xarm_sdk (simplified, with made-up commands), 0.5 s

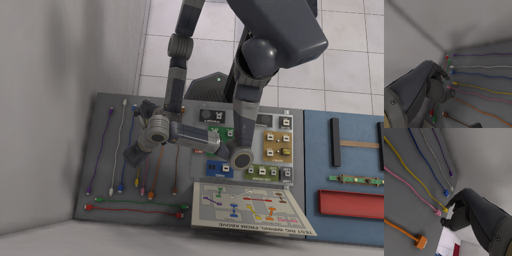R 425 77 44, -23 -45 -86, 89 -46 0, 17, tips 15 24 124, 15 69 126, 6 44 75, -10 40 66, -22 39 60. L 527 286 199, 0 1 -100, -98 -22 0, 17, tips 15 -24 124, 15 -69 125, 6 -44 74, -10 -40 66, -22 -39 60. Base. Camera 390 489 1206, -9 -22 -97, -94 35 1
right.set_servo_cartesian([425.1, 77.4, 43.9, -180.0, 30.5, 62.8])
right.set_gripper_position(150)
right.move_thumb(15.3, 24.3, 124.4)
right.move_index(15.0, 68.6, 125.8)
right.move_middle(5.7, 44.0, 74.5)
right.move_ring(-10.5, 40.5, 66.2)
right.move_little(-21.7, 39.3, 59.7)
left.set_servo_cartesian([527.2, 285.5, 198.7, 180.0, 0.8, -77.4])
left.set_gripper_position(150)
left.move_thumb(14.9, -24.5, 124.1)
left.move_index(14.9, -69.2, 125.4)
left.move_middle(6.3, -43.6, 74.1)
left.move_ring(-10.1, -40.1, 65.9)
left.move_little(-21.7, -39.1, 59.6)
base.move(0.0, 0.0, 0.0)

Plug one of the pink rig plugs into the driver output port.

right.set_servo_cartesian([424.0, 77.0, 13.1, -179.8, 30.4, 63.8])
right.set_gripper_position(28)
right.move_thumb(15.4, 32.7, 124.5)
right.move_index(16.3, 56.7, 125.9)
right.move_middle(5.6, 43.9, 74.6)
right.move_ring(-10.6, 40.5, 66.1)
right.move_little(-21.3, 39.5, 59.4)
left.set_servo_cartesian([527.2, 285.5, 198.7, 180.0, 0.8, -77.5])
left.set_gripper_position(149)
left.move_thumb(14.8, -24.4, 124.1)
left.move_index(15.2, -69.0, 124.7)
left.move_middle(6.2, -43.6, 73.5)
left.move_ring(-9.9, -40.2, 65.8)
left.move_little(-21.4, -39.1, 59.6)
base.move(0.0, 0.1, 0.0)
